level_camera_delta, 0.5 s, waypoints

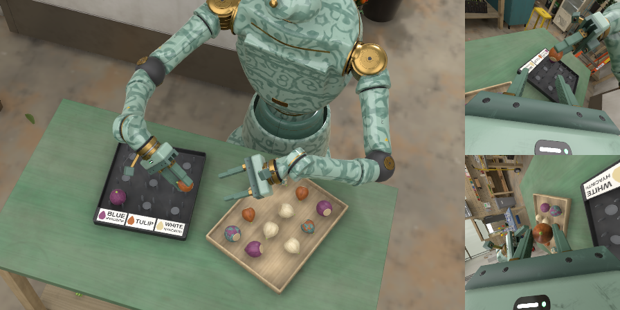R -82 1547 867, 69 53 -49, -51 84 19, 38. L 35 1544 858, -91 39 -12, -23 -25 94, 55. Base. Camera 1739, 3 85 53, 100 -3 0

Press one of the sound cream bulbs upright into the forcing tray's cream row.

R427549514498501564462 L583540482512455459499 B500500500
